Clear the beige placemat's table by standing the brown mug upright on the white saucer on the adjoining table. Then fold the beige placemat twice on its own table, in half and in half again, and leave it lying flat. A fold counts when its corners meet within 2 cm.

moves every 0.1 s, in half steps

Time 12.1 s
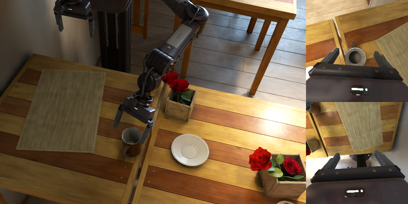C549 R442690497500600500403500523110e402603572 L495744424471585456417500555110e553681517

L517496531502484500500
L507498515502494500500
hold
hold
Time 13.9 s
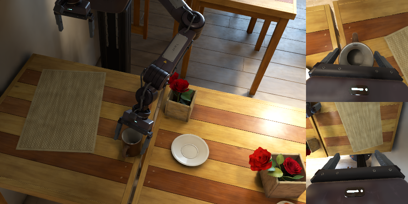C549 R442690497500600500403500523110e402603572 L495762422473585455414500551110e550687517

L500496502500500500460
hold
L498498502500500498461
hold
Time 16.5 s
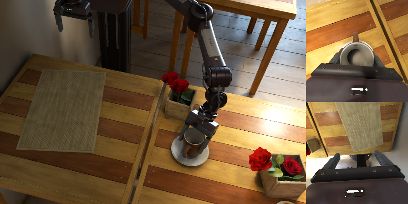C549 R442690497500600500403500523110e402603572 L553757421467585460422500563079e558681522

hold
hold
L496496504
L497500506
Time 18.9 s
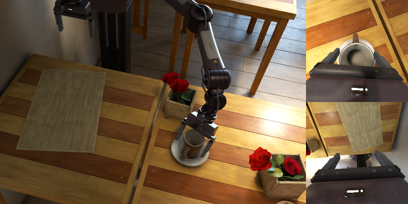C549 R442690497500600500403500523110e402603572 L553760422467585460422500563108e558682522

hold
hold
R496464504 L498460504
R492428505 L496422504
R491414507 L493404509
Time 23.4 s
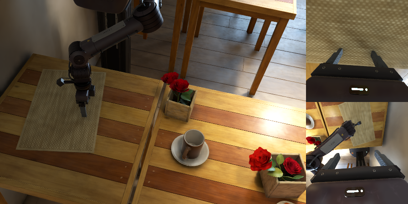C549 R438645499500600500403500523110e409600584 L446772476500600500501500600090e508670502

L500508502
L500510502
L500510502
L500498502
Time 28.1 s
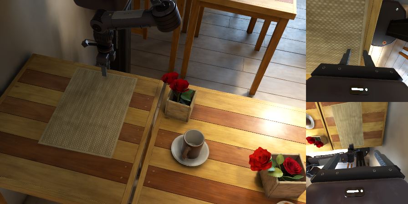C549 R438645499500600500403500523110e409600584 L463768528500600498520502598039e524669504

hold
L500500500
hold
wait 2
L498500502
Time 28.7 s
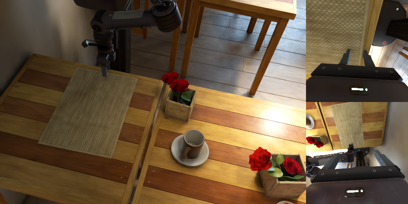C549 R438645499500600500403500523110e409600584 L463768527500600498520502598039e525669504

L498504504
L500508504
L500508504
L500508502e494498499
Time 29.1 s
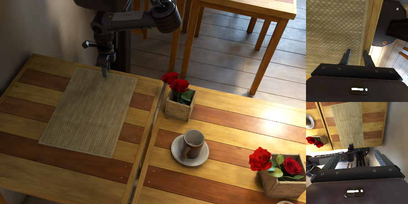C549 R438645499500600500403500523110e409600584 L463770528500600498520502598039e525670504

L498508502e494498499
L498508502
L500510504
L500510502
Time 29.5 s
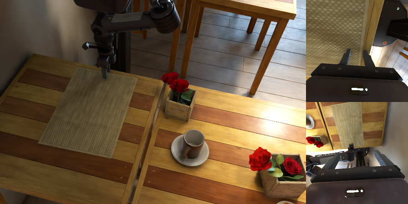C549 R438645499500600500403500523110e409600584 L463773528500600498520502598039e524671504

L498510502
L498510502
L498498502
hold
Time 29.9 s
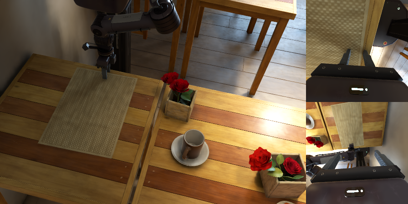C549 R438645499500600500403500523110e409600584 L463773528499600497520503598039e523671504

hold
L500500502
hold
hold
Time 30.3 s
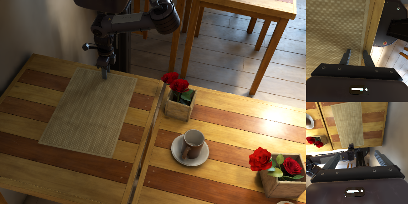C549 R438645499500600500403500523110e409600584 L463773528499600497520503598039e523672504

hold
L500502504
L500504504500500500492
L500504502
L500504498500500500484
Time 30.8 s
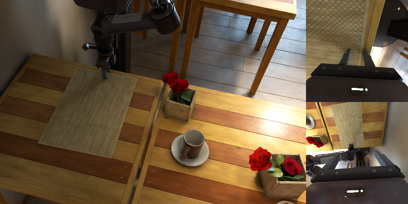C549 R438645499500600500403500523110e409600584 L463773528499600497520503598039e524672504

L499504494
L499504492498498500477
L499504494
L500504496500500498492
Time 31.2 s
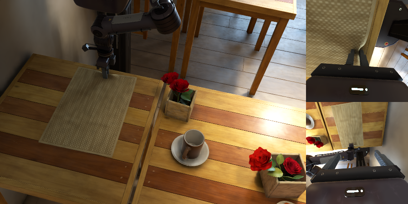C549 R438645499500600500403500523110e409600583 L462773526499600496519505598009e524672504

L499506494
L498506496502500500495
L497506492
L497504490
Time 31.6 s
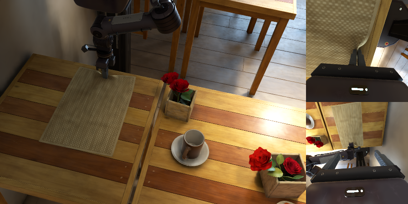C549 R438645499500600500403500523110e409600583 L462773524499600496519504598003e524671504

L499504492
hold
L500506500
hold
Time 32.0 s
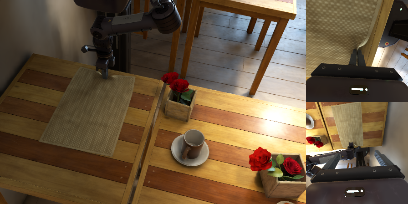C549 R438645499500600500403500523110e409600583 L462773524499600496519504598003e525671504

hold
hold
L505496530514500497500
L511486559528500493500
L512476569533500493500
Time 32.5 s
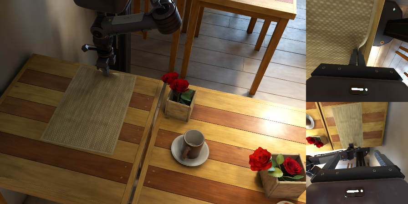C549 R438645498500600500403500523110e409600583 L463772529501600506519494598003e525672504

L510468561532500495500
L505456528522500496500
L497446486e502454504
L487454447498500500500e492436505
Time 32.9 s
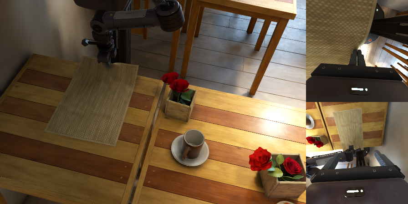C549 R439644499500600500403500523110e409600584 L465763535504597522519478596003e528667505

L483470421492500501500e494452503
L479484404486500501500e490476501
L478494396482500504500e490488499
L478500394480500504500e484492497
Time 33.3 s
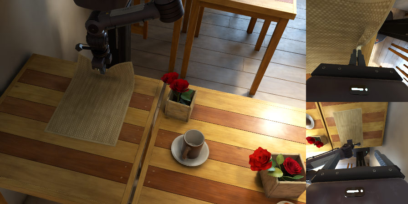C549 R438645499500600500403500523110e409600584 L460759515503599513519486597003e526660505

L478500394480500504500e482488498
L478500396482500504500
L479500400486500503500
L479500404492500501500
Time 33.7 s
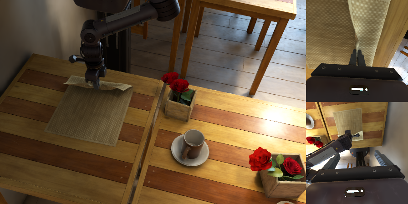C549 R438645499500600500403500523110e409600584 L456759491500600502519498598003e521659505

L479502406
L479502406
L482502409
L482502413
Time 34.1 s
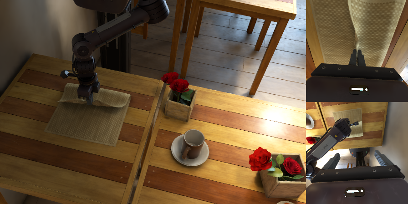C549 R438645498500600500403500523110e409600584 L452760470500600501519499598003e511661503

L483502421
L489500449
L496498478
hold
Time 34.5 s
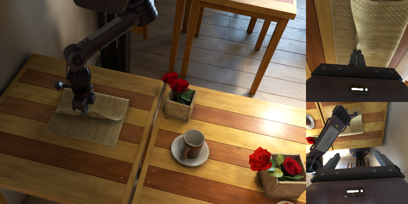C549 R438645498500600500403500523110e409600584 L449760457500600501519499598003e502664503

L500498502
hold
hold
hold
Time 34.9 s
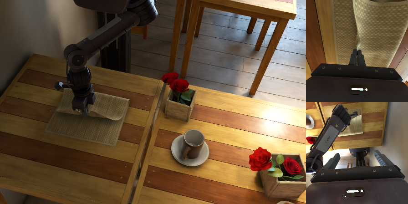C549 R438645499500600500403500523110e409600584 L449760457500600500519500598003e502664503

hold
hold
hold
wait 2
L494504480
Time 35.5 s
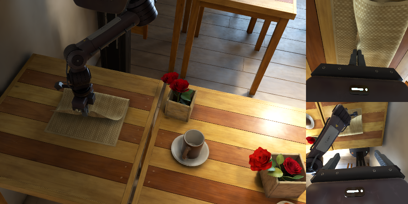C549 R438645499500600500403500523110e409600584 L449761457500600500519500598003e502664503

L490510459
L490516453498502500500
L492520457498502500500
L493526469
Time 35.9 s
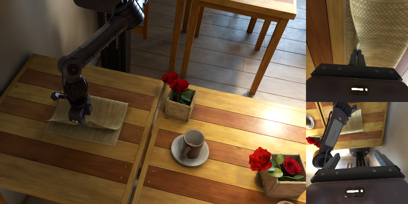C549 R438645498500600500403500523110e409600584 L447765446500600501520499598003e490670504

L494526480498500500527
L499514492
hold
hold
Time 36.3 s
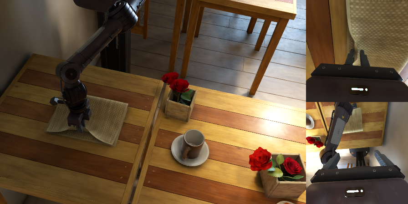C549 R438645499500600500403500523110e409600584 L446768444500600500520500598026e484675506

hold
L500498504
hold
hold
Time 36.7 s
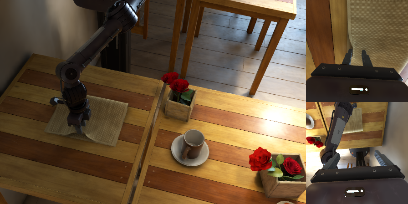C549 R438645499500600500403500523110e409600584 L446768444500600500520500598030e484675506

hold
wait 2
L503496508
L505496508
hold
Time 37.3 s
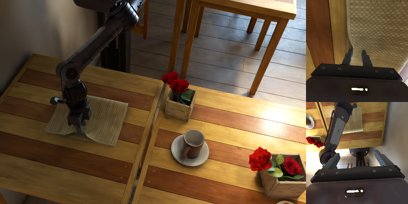C549 R438645499500600500403500523110e409600584 L447768444500600500520500598030e485674506

L503498506
hold
hold
L500468504
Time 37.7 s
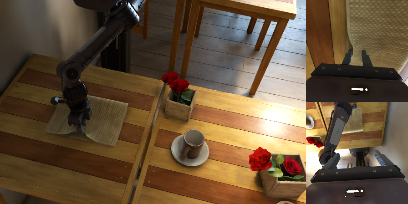C549 R438645499500600500403500523110e409600584 L447768445500600500520500598030e486674506

L500440502500502500500
L503440506500516500500
L503458516500532500500
L506472520500548500500
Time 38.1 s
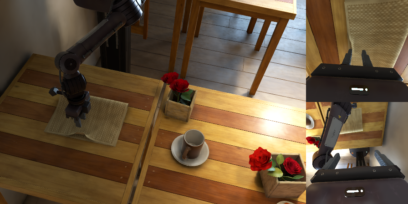C549 R438645499500600500403500523110e409600584 L447757445500600500532500595030e489666505

L506480520500558500500
L504484520500560500500
L504486522500562500500
L504486522500562500500
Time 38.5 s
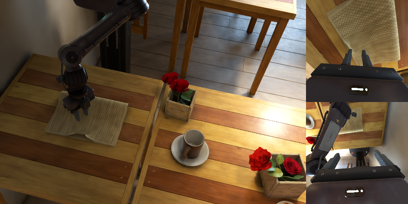C549 R438645499500600500403500523110e409600584 L448753449500600500571500571030e494659505

L504486522500560500500e510490499
L504486522500562500500e510492499
L504486522500562500500e510486501
L504486522500560500500e510490501
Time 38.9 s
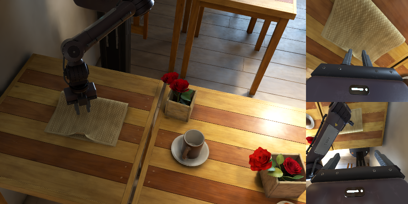C549 R438645499500600500403500523110e409600584 L449750453500600500595500531030e498654505

L504486522500560500500e510490501
L504486522500558500500
L504488520500552500500
L503492514500534500500e502500500
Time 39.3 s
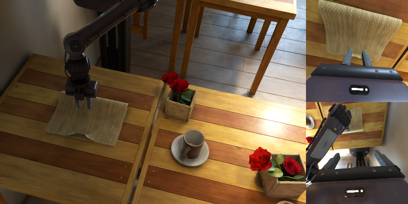C549 R438645499500600500403500523110e409600584 L450748457500600500599500487030e502650506

L501496508500516500500e500512496
hold
hold
L500498502
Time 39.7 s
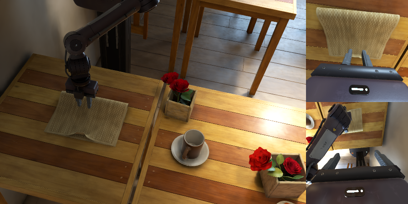C549 R438645499500600500403500523110e409600584 L450747458500600500598500480030e503651505

hold
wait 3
L498500500
hold
hold
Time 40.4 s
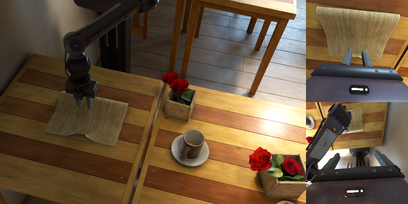C549 R438645499500600500403500523110e409600584 L449747457500600500598500480030e502652505

hold
L529512533500500500512
L560528561500500500524
L575534569
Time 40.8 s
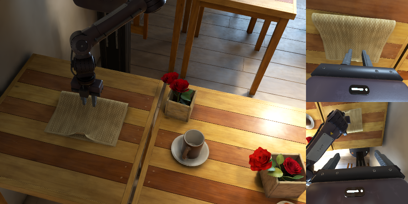C549 R438645499500600500403500523110e409600584 L456751464500600500598500480030e512651505

L573534570500500500535
L566540566
L555546557
L534550537
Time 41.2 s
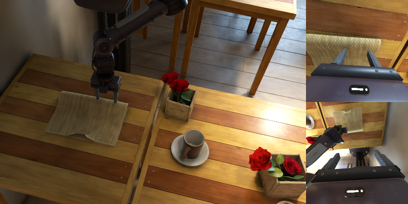C549 R439645499500600500403500523110e409600584 L471760478500600500598500480065e529654507

L514552517
L503554506
L500552502e493542491
L500530502e497532494
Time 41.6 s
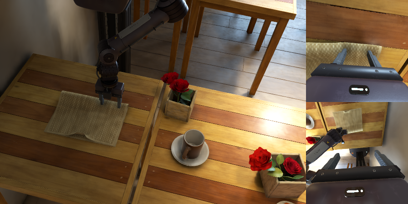C549 R438645498500600500403500523110e409600584 L472772479500600500598500480065e529661506

L500500502
L496456504
L484418505
L451428511
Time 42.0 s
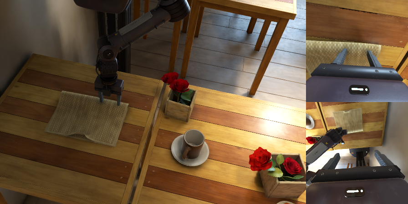C549 R439645498500600500403500523110e409600584 L471764480500600500598500480065e531658507

L415464520
L396486524
L392496522e406504487
L396504522e405506493
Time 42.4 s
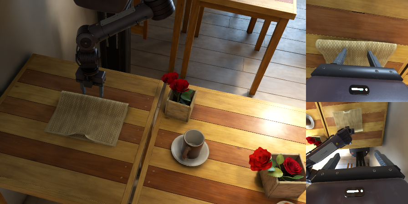C549 R438645498500600500403500523110e409600584 L451759484500600500598500480065e514657504

L404512523
L435528518
L471546509
L492556503
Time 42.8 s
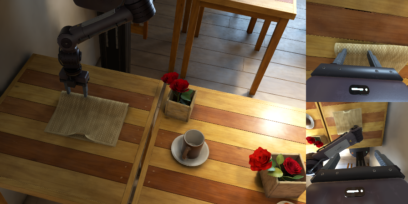C549 R438645499500600500403500523110e409600584 L436765487501600500598500480065e500662503

L498552500
L500532502
hold
L502502502
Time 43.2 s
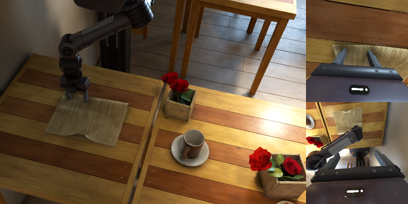C549 R438645499500600500403500523110e409600584 L436772487500600500598500480065e498667503

hold
hold
L498462500
L489428495500500500490
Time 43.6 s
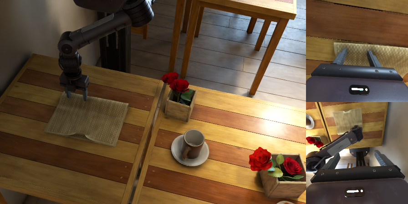C549 R438645498500600500403500523110e409600584 L435767486500600500598500480065e499665503

L464436477500500500490
L440468459500500500473
L429492448
L433508444500500498500
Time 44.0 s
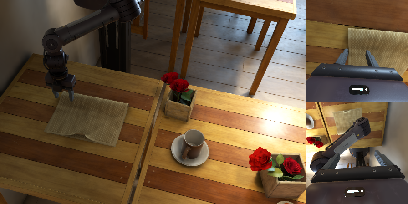C549 R438645499500600500403500523110e409600584 L422762477500600501598500480055e487663506

L453524450497500492500
L476530460495500488500
L490518477
L497506490498500498500
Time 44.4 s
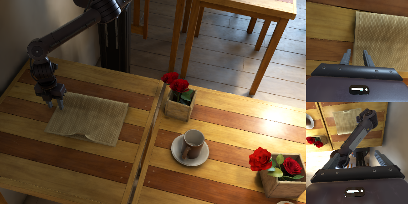C549 R438645499500600500403500523110e409600584 L417767469506600499598494480038e469671513

L504502498498500498500
hold
hold
hold
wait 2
